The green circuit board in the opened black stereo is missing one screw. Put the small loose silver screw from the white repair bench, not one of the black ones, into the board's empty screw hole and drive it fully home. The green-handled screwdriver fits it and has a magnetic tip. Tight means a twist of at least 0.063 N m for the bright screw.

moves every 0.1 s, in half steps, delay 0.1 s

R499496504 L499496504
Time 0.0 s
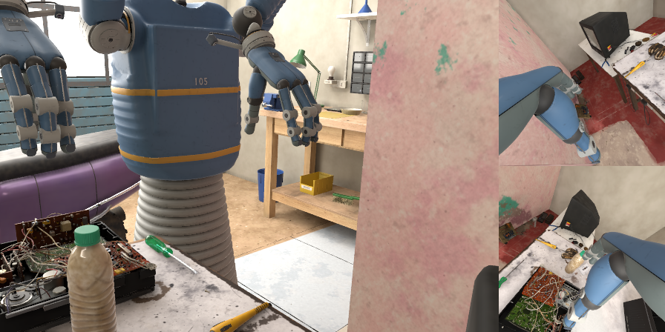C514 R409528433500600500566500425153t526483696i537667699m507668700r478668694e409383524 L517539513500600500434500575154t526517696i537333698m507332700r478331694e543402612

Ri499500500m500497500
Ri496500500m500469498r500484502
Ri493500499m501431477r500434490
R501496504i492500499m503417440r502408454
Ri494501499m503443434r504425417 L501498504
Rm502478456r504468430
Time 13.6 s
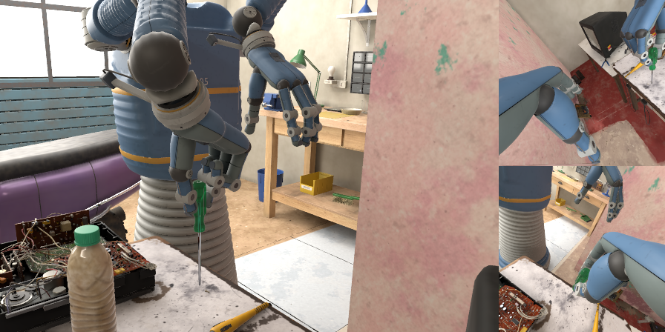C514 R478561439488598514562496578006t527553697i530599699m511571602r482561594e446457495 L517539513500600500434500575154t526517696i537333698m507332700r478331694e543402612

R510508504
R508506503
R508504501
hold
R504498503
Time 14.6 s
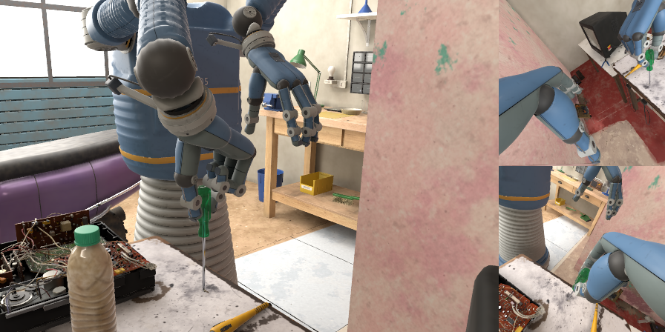C514 R481563438488598514562496578006t527553697i530599699m511571602r482561594e446461493 L517539513500600500434500575154t526517696i537333698m507332700r478331694e543402612

R501486506
R499476506
R499468506
R499472508
hold
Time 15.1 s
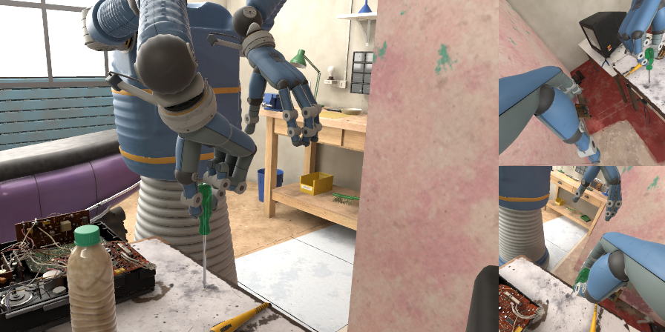C514 R481561438488598514562496578006t527553697i530599699m511571602r482561594e446460494 L517539513500600500434500575154t526517696i537333698m507332700r478331694e543402612

hold
R499494506
hold
hold
hold
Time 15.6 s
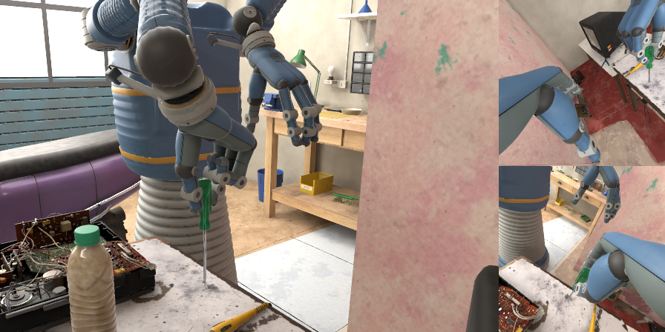C514 R481559438488598514562496578006t527553697i530599699m511571602r482561594e446458494 L517539513500600500434500575154t526517696i537333698m507332700r478331694e543402612

R494494509500508500500
R488494512500516500500
R479492517500528500500
R470490521500538500500
R463488526500546500500
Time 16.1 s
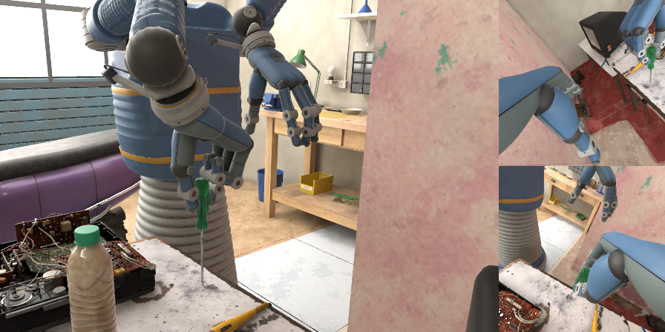C514 R479559439489598515568496573006t527553697i530599699m511571602r482561594e447455495 L517539513500600500434500575154t526517696i537333698m507332700r478331694e543402612

R459488527500550500500e489428514
R459488527500552500500
R457488527500554500500
R456488529500554500500
R456488529500554500500
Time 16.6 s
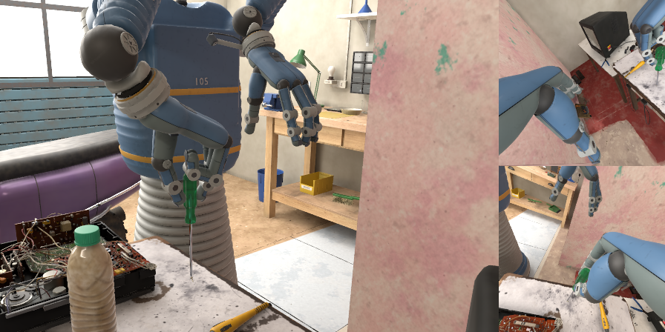C514 R472558444496598518588496546006t527553697i530599699m511571602r482561594e446438499 L517539513500600500434500575154t526517696i537333698m507332700r478331694e543402612

R456488529500552500500
R456490529500552502500
R458490529500552502500
R458490529502552502500
R458490529502552500500
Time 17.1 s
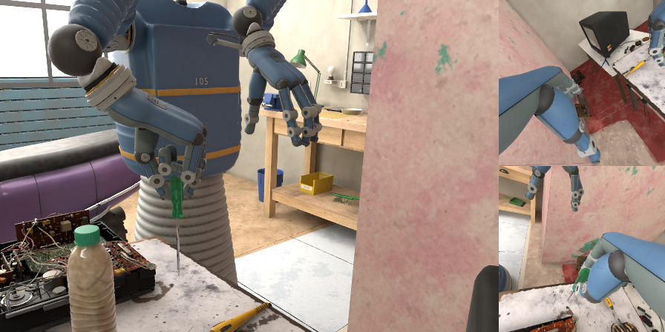C514 R465557448502598518599495513006t527553697i530599699m511571602r482561594e444425504 L517539513500600500434500575154t526517696i537333698m507332700r478331694e543402612

R456490529502552500500
R456492531500552500500
R458492531500554502500
R458492531500552502500
R458492531502552502500
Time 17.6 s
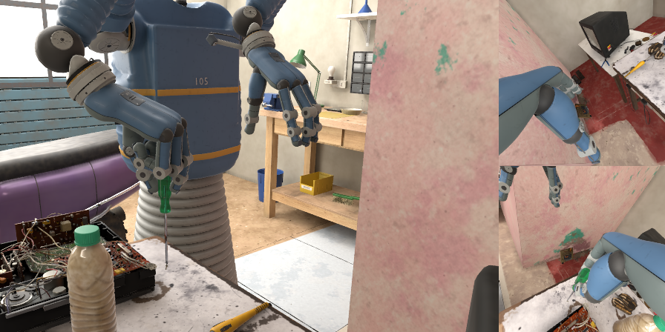C514 R457556453509598516597495478006t527553697i530599699m511571602r482561594e441414509 L517539513500600500434500575154t526517696i537333698m507332700r478331694e543402612

R458492531502552502500
R458494531502552502500
R460494532502552502500
R460494532500552502500
R460494532500552502500
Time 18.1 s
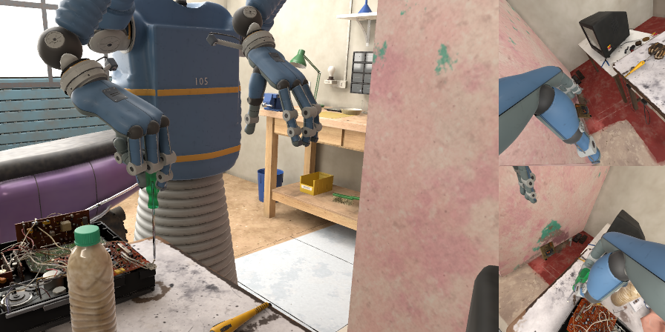C514 R450556458514598513584495446006t527553697i530599699m511571602r482561594e440406515 L517539513500600500434500575154t526517696i537333698m507332700r478331694e543402612

R460494530500552502500
R463494526502546502500
R466496520502538502500
R468496509502526502500
R472496497
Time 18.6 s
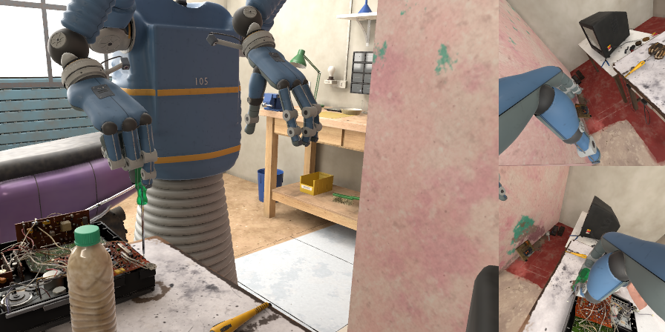C514 R443555462517598508563495423006t527553697i530599699m511571602r482561594e442402521 L517539513500600500434500575154t526517696i537333698m507332700r478331694e543402612

R477496490
R481496491
R485496491
R487496494
R491496494
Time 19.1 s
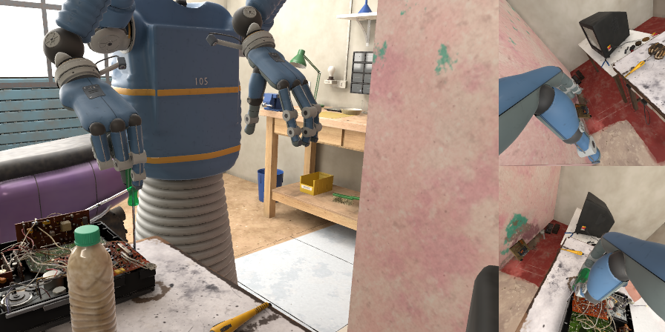C514 R439556460517598508560496420006t527553697i530599699m511571602r482561594e440401520 L517539513500600500434500575154t526517696i537333698m507332700r478331694e543402611

hold
hold
hold
hold
hold
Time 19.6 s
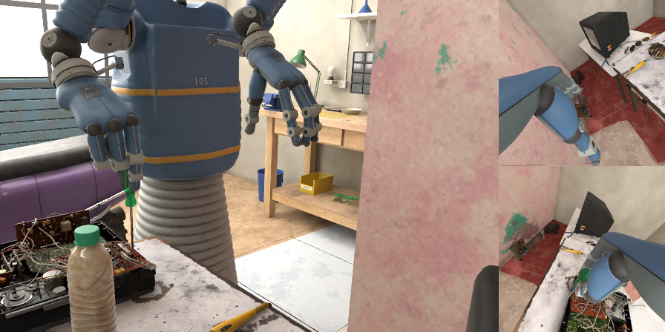C514 R438556459517598508560496420006t527553697i530599699m511571602r482561594e439402519 L517539513500600500434500575154t526517696i537333698m507332700r478331694e543402612

hold
R503494507
R505494507
R508492510
R510488512
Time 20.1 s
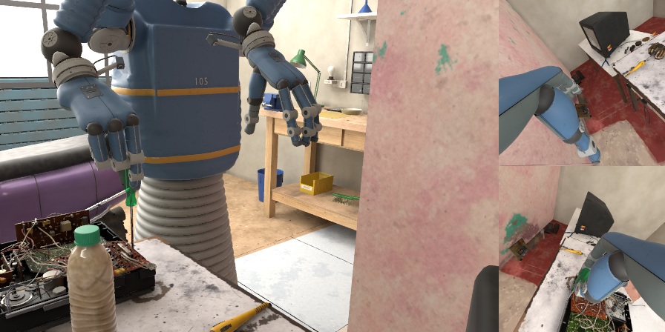C514 R438555459517598508560496420006t527553697i530599699m511571602r482561594e439401520 L517539513500600500434500575154t526517696i537333698m507332700r478331694e543402612

R510484512
R510480512
hold
R505488507
hold
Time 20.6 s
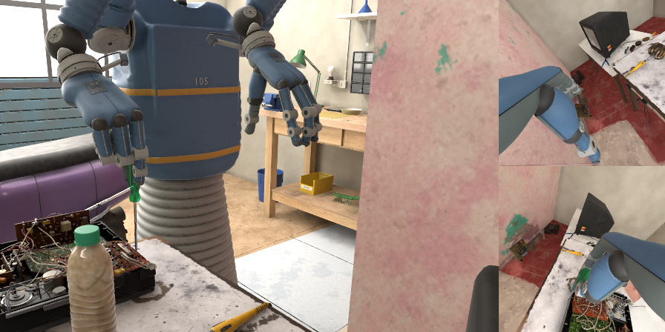C514 R440553461516598507560496420006t527553697i530599699m511571602r482561594e440400522 L517539513500600500434500575154t526517696i537333698m507332700r478331694e543402612

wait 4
R501494504
hold
hold
hold
R501486504500492498500 L497496504
R501476504500484498500 L493496503500502500500
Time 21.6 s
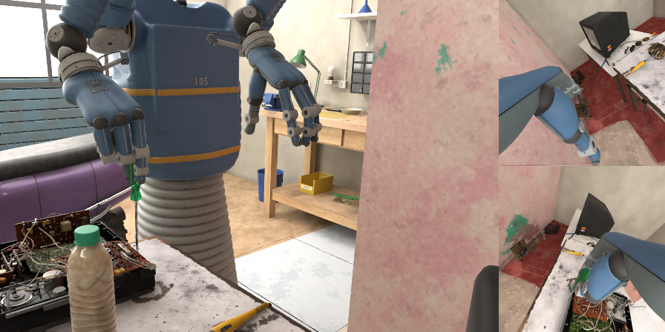C514 R441553461517598508560496420006t527553697i530599699m511571602r482561594e440399523 L517539513500600500434500575154t526517696i537333698m507332700r478331694e543402612

R502462502500470498500 L489494502500504500500
R500450502500460500500 L484494501500506500500
R500442502500450500500e467486492 L481494503500506500500
R500436502500446500500e471490491 L477494502498508500500
R498436502500444500500 L475492502498508500500
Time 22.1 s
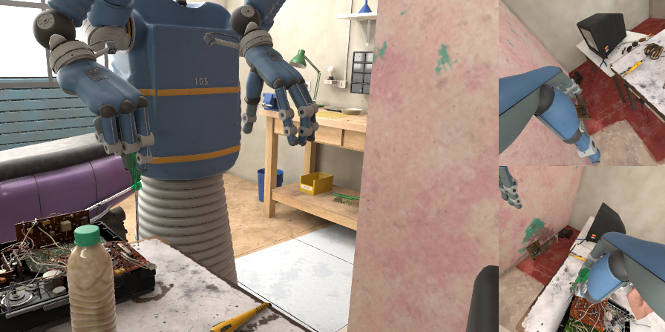C514 R441546461515598511576496435006t527553697i530599699m511571602r482561594e435396523 L515538512500600501436500577154t526517696i537333698m507332700r478331694e542402611

R494440501500444498500 L473492501498510500500
R490446500500444498500 L469490503500510500500
R484452497500446498500 L465492502500512502500
R481460495500444498500 L461490501500512502500
R479468494500444500500 L459490501500514502500
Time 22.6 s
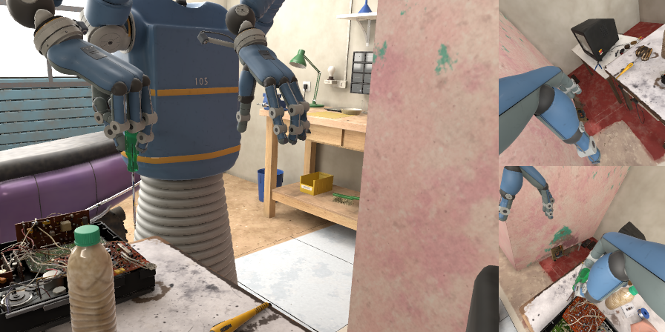C514 R439536461510598515594495466006t527553697i530599699m511571602r482561594e430394521 L510537512500600500441500581154t526517696i537333698m507332700r478331694e541401611

R479476494502444500500 L459490501500514500500
R477482492502444500500 L457490501500514500500
R475488492502446500500 L457490501500514500500
R471490491500446500500 L455490500500514500500
R469492490500446500500 L457490501500514500500
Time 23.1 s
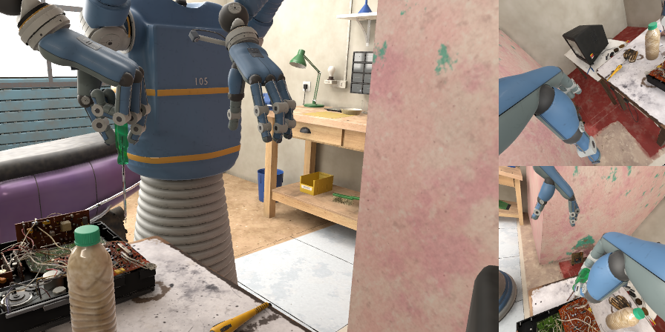C514 R435532459504598518600495502006t527553697i530599699m511571602r482561594e426398515 L502536511500600500448500586154t526517696i537333698m507332700r478331694e539401610

R467494490500444500500 L457490501500514502500
R467496490502444500500 L459488501500514502500
R468496488502444500500 L457488501500514502500
R468496488502446500500 L457490501500514500500
R468496488500446500500 L457490501500514500500
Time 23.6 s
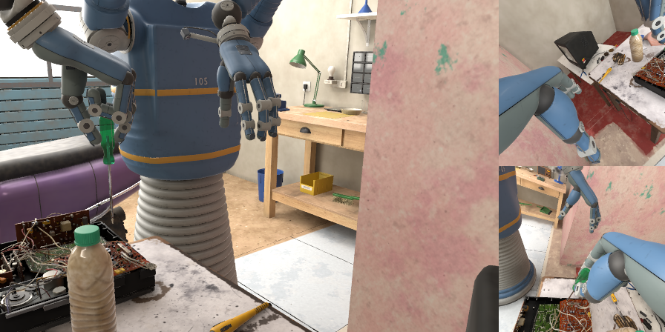C514 R428532456497598519593495538006t527553697i530599699m511571602r482561594e424404508 L494535511500600500456500590154t526517696i537333698m507332700r478331694e537400610

R465496490500446500500 L457490501500514500500
R465496490500446500500e494546464 L457490501500514502500
R465496490500444500500 L457490501500514502500
R465496490500444500500 L457490501500514502500
R465496490500444500500 L459490501500514502500
